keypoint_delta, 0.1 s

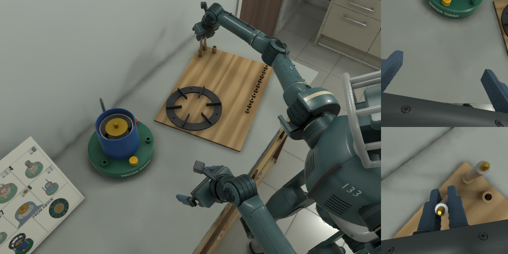R 64 1008 1243, -23 90 38, 85 -1 53, 11. L 28 867 429, -48 76 45, 68 -1 73, 110. Base. Camera 1127, 1 81 59, 100 -2 0

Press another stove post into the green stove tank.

R500484500509500506491500494 B500500500
